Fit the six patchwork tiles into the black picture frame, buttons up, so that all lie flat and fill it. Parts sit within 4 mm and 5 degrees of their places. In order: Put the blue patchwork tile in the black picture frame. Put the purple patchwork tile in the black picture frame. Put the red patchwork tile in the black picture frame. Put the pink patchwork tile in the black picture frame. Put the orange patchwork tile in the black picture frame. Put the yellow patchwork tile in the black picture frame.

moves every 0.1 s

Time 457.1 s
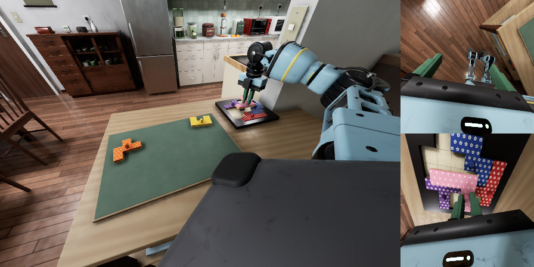C542 R556587400500600500566500425013e602544340 L422533211500600499556500583110e405515146 E445542

hold
hold
R499500500
R499502500
R499505500
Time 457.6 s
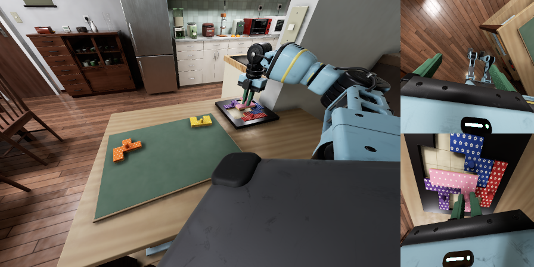C542 R556587400500600500566500425013e602544340 L422533211500600499556500583110e405515146 E445542

R500506500
R500506500500501500500
R500506500
R500505500
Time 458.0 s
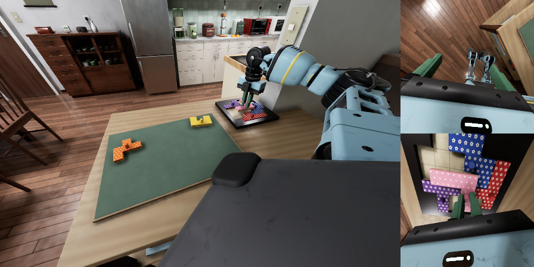C542 R556590400500600500566500425013e602544340 L422533211500600499556500583110e405515146 E445542

R500505500
R500505500
R500505500
R500506500
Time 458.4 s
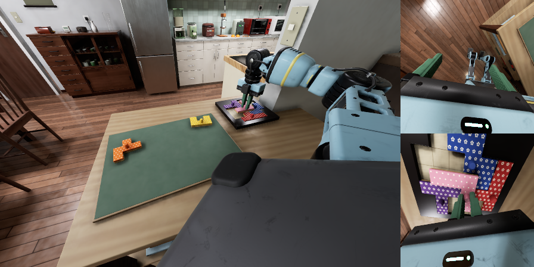C542 R556592400500600500566500425013e602544340 L422533211500600499556500583110e405515146 E445542

R500506500
R500506500
R500505500
R500505500
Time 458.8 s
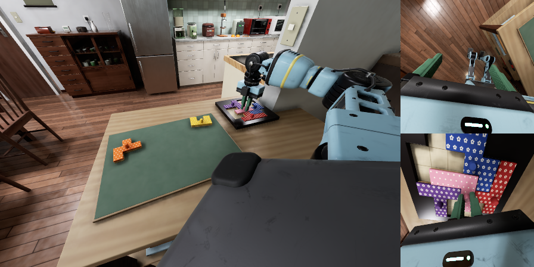C542 R556595400500600500566500425013e602544339 L422533211500600499556500583110e405515146 E445542

hold
hold
hold
R500501500500500500510
R500501500500500500508
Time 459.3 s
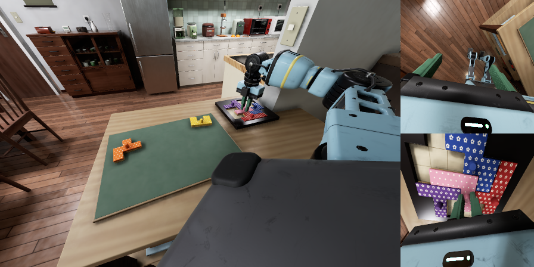C542 R556595400500600500566500425022e603544339 L422533211500600499556500583110e405515146 E445542

hold
R500500500
R500496500
R500489500
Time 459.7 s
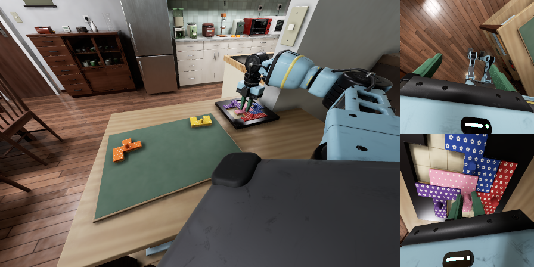C542 R556595400500600500566500425021e603544339 L422533211500600499556500583110e405515146 E445542

R495482497500499500500
R485478493500498500500
R471480486500495500500
R457487479500490500500
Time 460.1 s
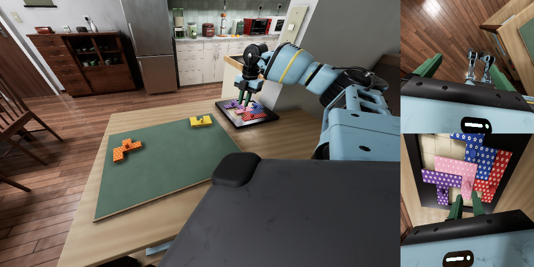C542 R549586397500600500569500427021e600544341 L422533211500600499556500583110e405515146 E445542

R448494474500487500503
R445498472500486500500
R445500472499485500500
R445500472499483500500
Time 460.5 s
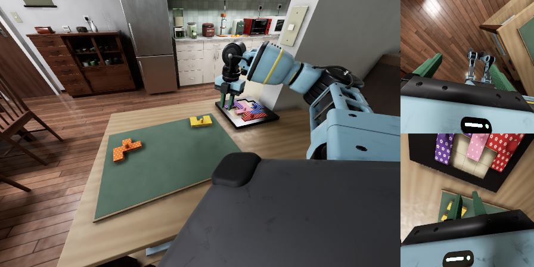C542 R526585385500600500582500443024e591545347 L422533211500600499556500583110e405515146 E445542

R445500472500482500503e467500518
R444500472500482500500e463498517
R444500472500481501500e458498516
R445500472500481500500
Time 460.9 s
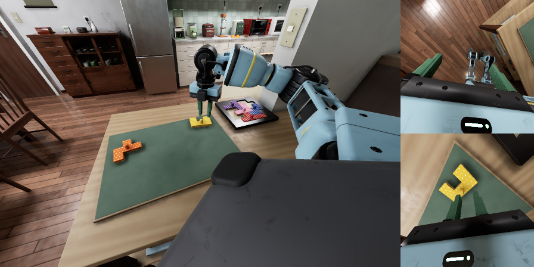C542 R501586373500600500595500468027e574546355 L422534211500600499556500583110e405515146 E445542

R444499472500481500504
R444500473500481501500
R444500472500481501500
R445500472500481500500e446499502
